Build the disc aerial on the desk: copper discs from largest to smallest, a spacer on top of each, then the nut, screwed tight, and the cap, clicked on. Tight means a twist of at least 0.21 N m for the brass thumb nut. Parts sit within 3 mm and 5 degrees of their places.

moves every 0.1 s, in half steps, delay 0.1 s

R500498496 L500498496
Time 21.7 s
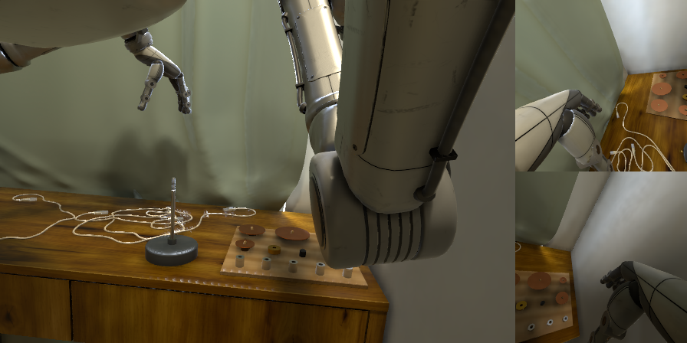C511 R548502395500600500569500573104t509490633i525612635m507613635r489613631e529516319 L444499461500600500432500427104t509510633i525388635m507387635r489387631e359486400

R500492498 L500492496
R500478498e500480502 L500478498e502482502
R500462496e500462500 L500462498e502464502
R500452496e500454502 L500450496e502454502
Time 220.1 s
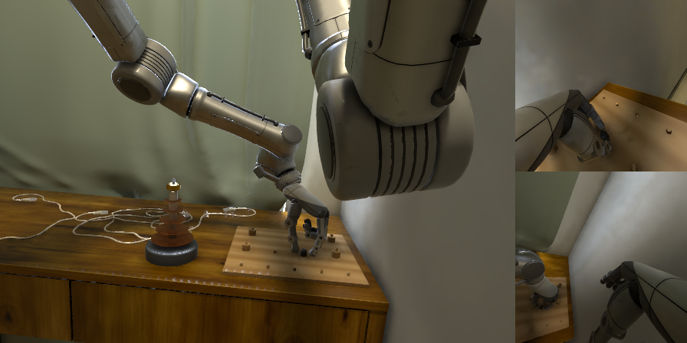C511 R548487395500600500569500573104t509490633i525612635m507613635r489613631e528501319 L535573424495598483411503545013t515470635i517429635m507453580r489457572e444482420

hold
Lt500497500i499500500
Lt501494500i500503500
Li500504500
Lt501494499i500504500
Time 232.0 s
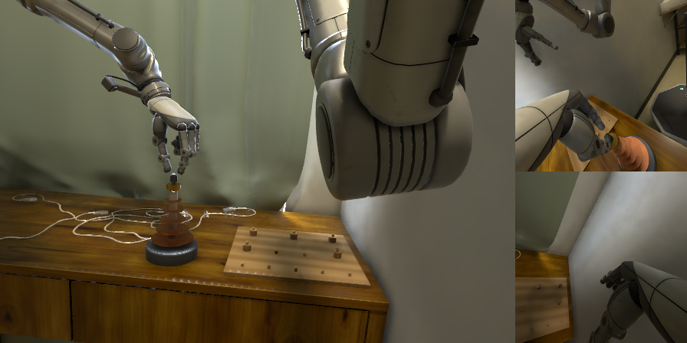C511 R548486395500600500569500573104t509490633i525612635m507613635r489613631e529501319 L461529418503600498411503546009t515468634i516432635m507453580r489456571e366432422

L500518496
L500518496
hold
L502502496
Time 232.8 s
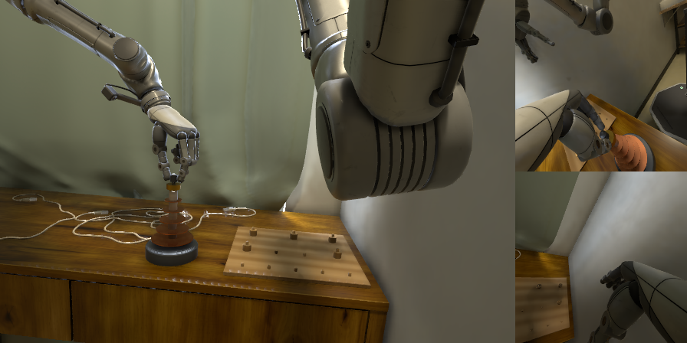C511 R548487395500600500569500573104t509490633i525612635m507613635r489613631e529501319 L461534417503600498411503546008t516466634i516432635m507453580r489456571e366436422

Lt501495500i501504500
Lt500500499i501504500
Lt500498499i500501500
Lt501495499i500502499m500500498r500500499
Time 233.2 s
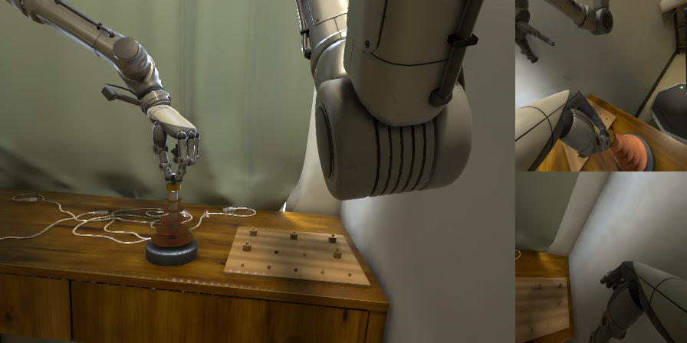C511 R548487395500600500569500573104t509490633i525612635m507613635r489613631e529501319 L461534418503600498411503546004t516464634i517436636m507453580r489456571e366436422

L500496496m500500497r500500498
L500494496r500500497
L502492496m500500498
L502492496
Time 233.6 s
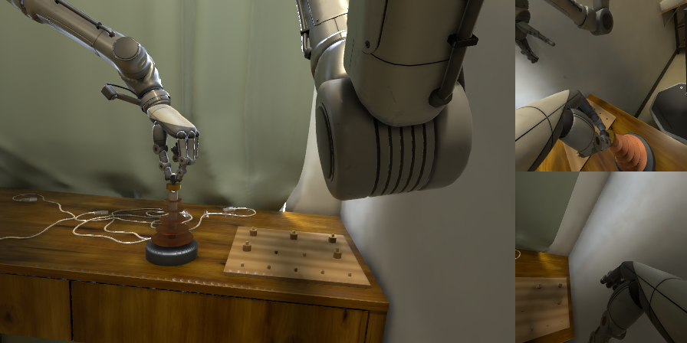C511 R548487395500600500569500573104t509490633i525612635m507613635r489613631e529501319 L461533418503600498411503546003t516463635i517435635m507453577r489456568e366435422

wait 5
Lt500498500i500501500
Lt500499500i500499500
Lt500501500
Li500499500
Lt500501500i500498500
hold
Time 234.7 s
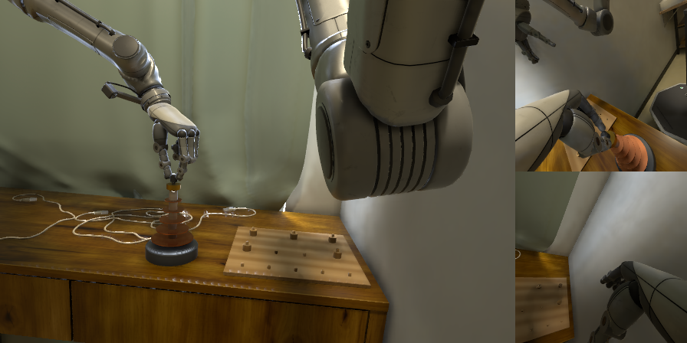C511 R548487395500600500569500573104t509490633i525612635m507613635r489613631e529501319 L461533418503600498411503546006t516466635i517434635m507453577r489456568e366435422

Lt499505499i499495500
Lt499507499i499493500m500500502r500500502
Lt499505499i499495500r500500503
Lm500500502
Lm500500502
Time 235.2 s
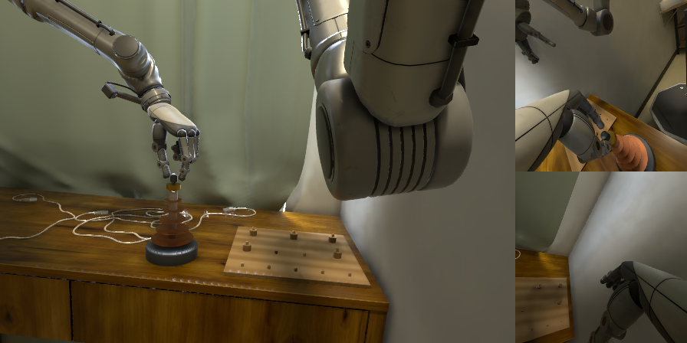C511 R548487395500600500569500573104t509490633i525612635m507613635r489613631e529501319 L461533418503600498411503546015t515472634i516428635m507453578r489456570e366435422

hold
L500490498t500503500i500497500
L500474496t499506500i500494500r500500501
L492458501t500503500i500497500
L477444510t499504500i500495500
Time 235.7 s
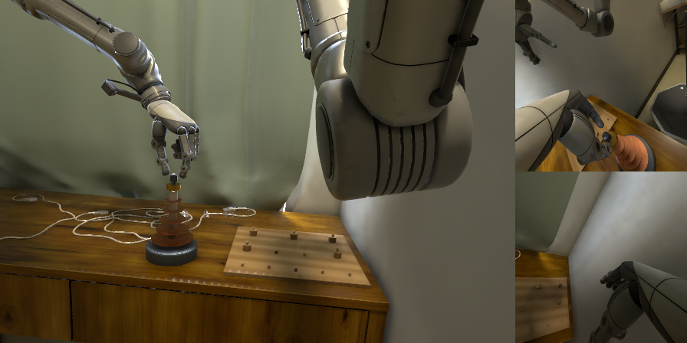C511 R548487395500600500569500573104t509490633i525612635m507613635r489613631e529501319 L461529418503600498411503546021t514475634i516424635m507453580r489456571e365430422

L458444520t499506500i500494500
L436458530t499509500i500490500
L425470537t499509500i500491500
L425474539
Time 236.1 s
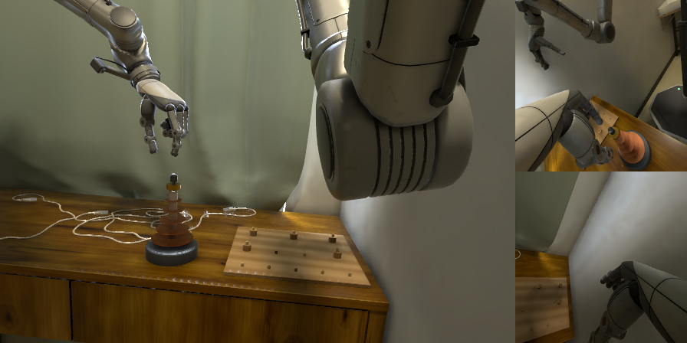C511 R548487395500600500569500573104t509490633i525612635m507613635r489613631e529501319 L450519423503600499411503546032t513483634i516415635m507453580r489456572e361413418

L437478534
L454484522
L473490513
L488496503
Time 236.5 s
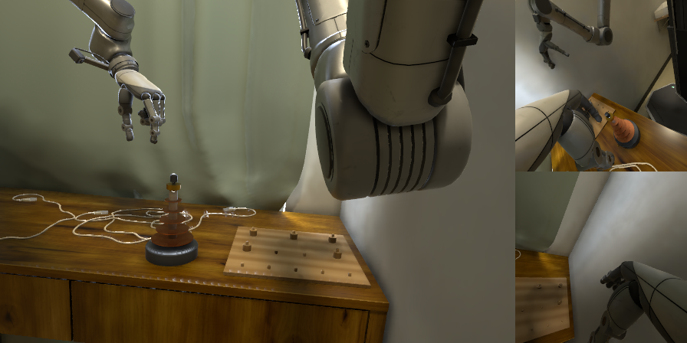C511 R548487395500600500569500573104t509490633i525612635m507613635r489613631e529501319 L438515430503600499411503546038t512487634i516411635m507453580r489456572e360405415

L498498498
hold
hold
hold
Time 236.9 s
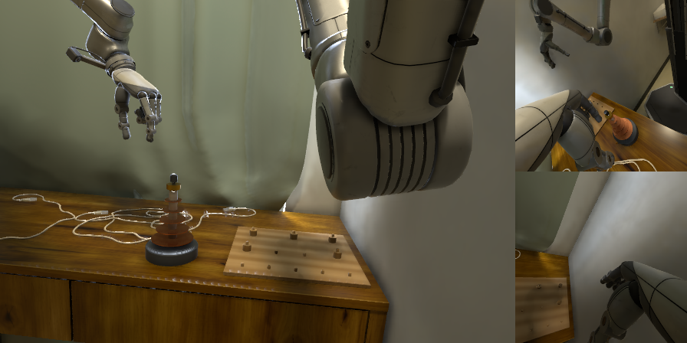C511 R548487395500600500569500573104t509490633i525612635m507613635r489613631e529501319 L437515431503600498411503546039t512487634i516411635m507453580r489456572e360405415

hold
hold
hold
hold
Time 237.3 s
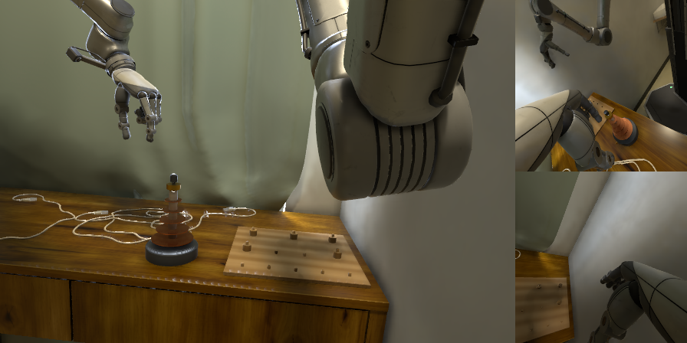C511 R548487395500600500569500573104t509490633i525612635m507613635r489613631e529501319 L437515431503600498411503546039t512487634i516411635m507453580r489456572e360405415

hold
hold
hold
hold
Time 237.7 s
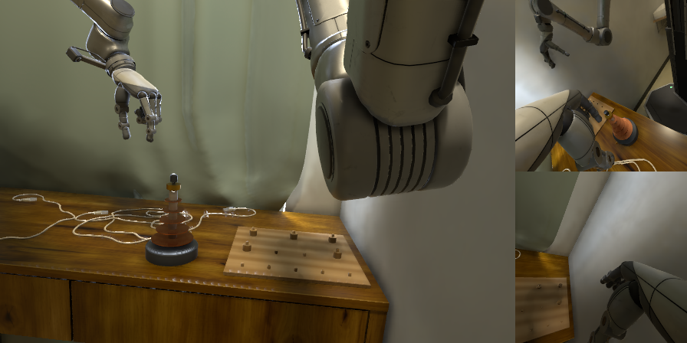C511 R548487395500600500569500573104t509490633i525612635m507613635r489613631e529501319 L437515431503600498411503546039t512487634i516411635m507453580r489456572e360405415

done
